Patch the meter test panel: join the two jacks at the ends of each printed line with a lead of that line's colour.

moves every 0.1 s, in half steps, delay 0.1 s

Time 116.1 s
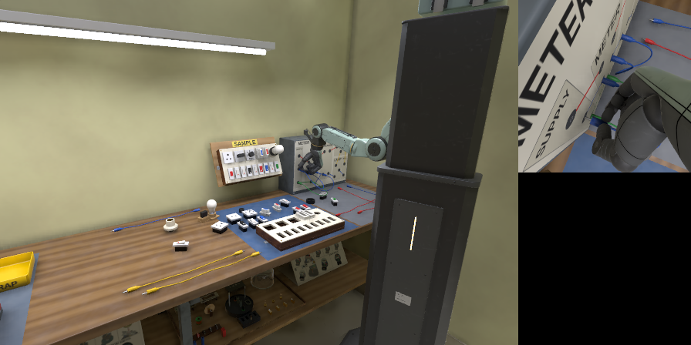C515 R561601629435575504568557546000t523542629i524566632m508554578r487550570e628551539

R502498502508508506500t501507497i501493496m500499501
R500498502506506504500t502511495i502490494
R498498504504504502500t502512494i502488493m500500499r500501499
R496498508t502513493i503487492m500501498
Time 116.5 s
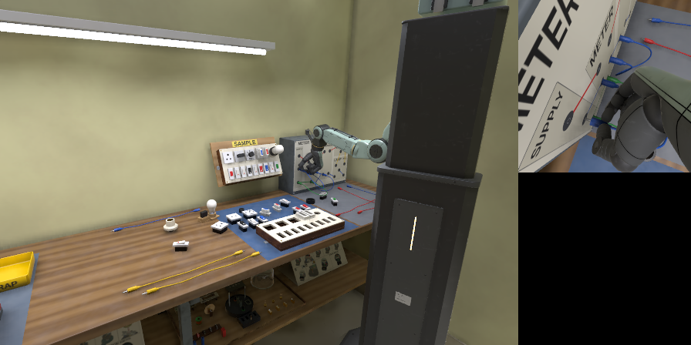C515 R561601630433574509568557545000t523542629i525566632m508553579r487550570e629553537

R494498510t503516491i504485490m500501498r500501498
R495496512t503518490i503483489m500500498
R493494512t504521488i503480486m500500499
R491496514t505523487i505479485
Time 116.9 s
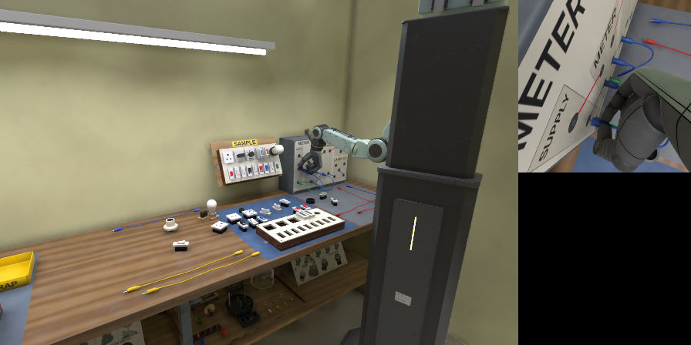C515 R560600631433573510569557545000t521542629i525566632m508554576r486552568e628552538

R489496517t505525485i505476483
R489496517t506524485
R491496514
R493496514
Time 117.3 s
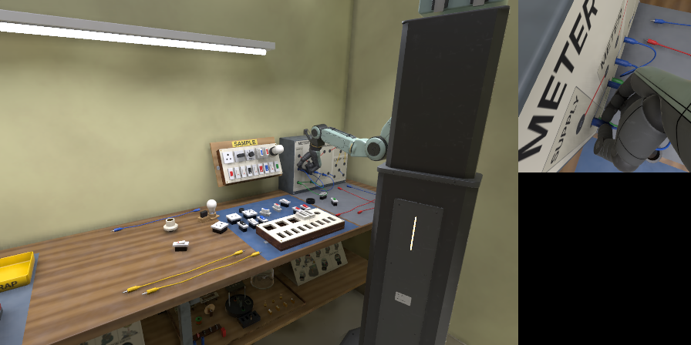C515 R559600632433574510569557545000t521543629i525566632m508554576r486552568e627551539

hold
hold
R496498508t503513493i503487492
R500500502t501500500i500499500
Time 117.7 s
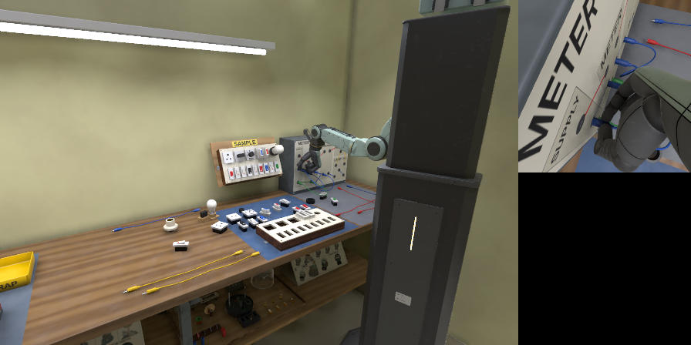C515 R559600632433573510569557545000t521543629i525566632m508554576r486552568e627551539

R502500500t499499500i499500500
Ri498501499
R502500496t500499500
R506498492t500501500i499500500
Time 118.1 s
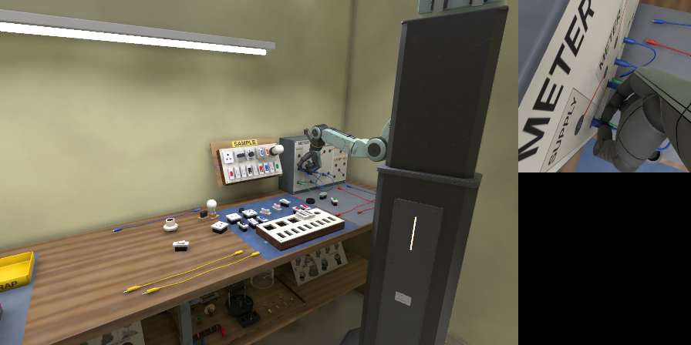C515 R560600632433573511569557545001t521541629i525567632m508554576r486552568e627552538

R519488485t500497500i499503500
R539478478t501494499i499508499m500499504r500499503
R567472465502506498500t501493500i499509499m500499508r500498507
R590472456504514494500t501497500i499505499m500498509r500497508
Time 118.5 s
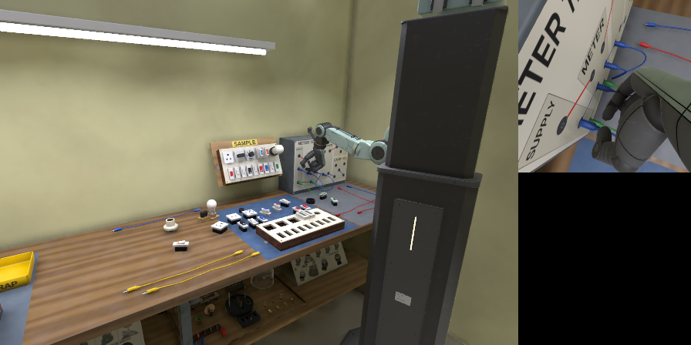C515 R566597628433573511569556545007t521537628i524573631m508553579r487551570e631554535

R606488455505524488500t501500501m499500507r500499506
R612508459505534482500t500502500m499500505r500499505
R613524465505542476500t500501500m500500503
R611532471507544474500m500500502
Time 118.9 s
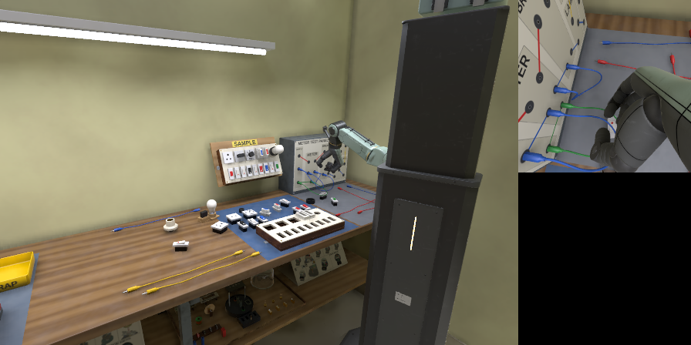C515 R590596619445579527583547531009t522536629i523576631m508552588r487548578e640562522

R611536473505546474500r500500501
R611538473501548472500
R611538473499548472500
R611538475497548472500
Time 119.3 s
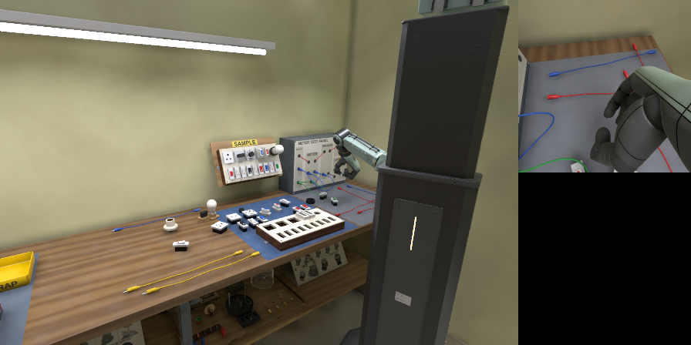C515 R615604614474586543596529501009t522536629i523576631m508552589r487548580e645565514

R611540477495548472500
R609540481493548472500
R607544483491546474500
R602550488489542476500
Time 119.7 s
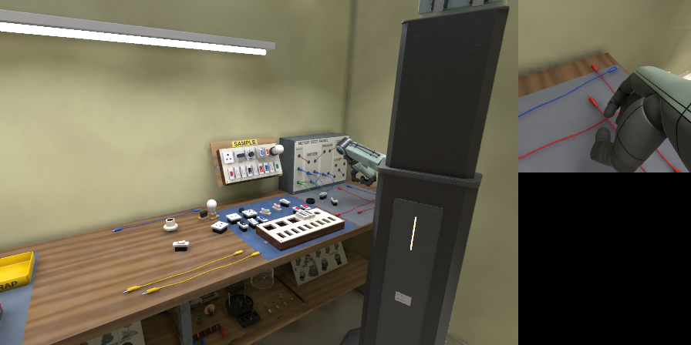C515 R641613608506590543594510466009t522536629i523576631m508552589r487548580e647565515

R580554496489532482500
R552550504493520488500
R526532503498510494500
R508510502
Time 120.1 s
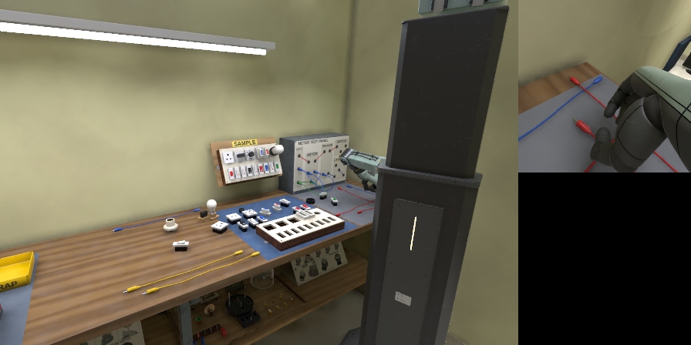C515 R657624607524591534585497447009t522536629i523576631m508552589r487548580e647563521

hold
hold
hold
R513514515498516500500
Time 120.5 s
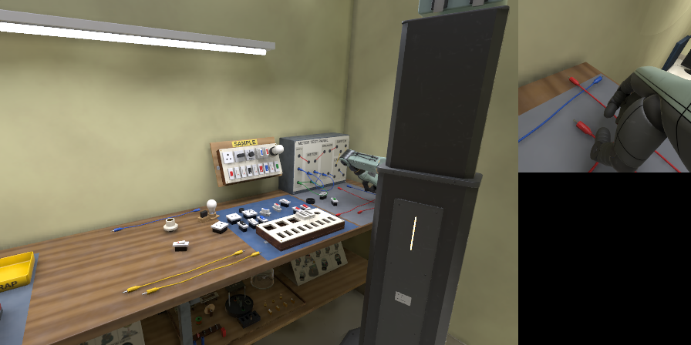C515 R657624607525591534585497447009t522536629i523576631m508552589r487548580e647563522

R525530527498530500500
R527542529500526500500
R521550521500516500500
R513542511500508500500
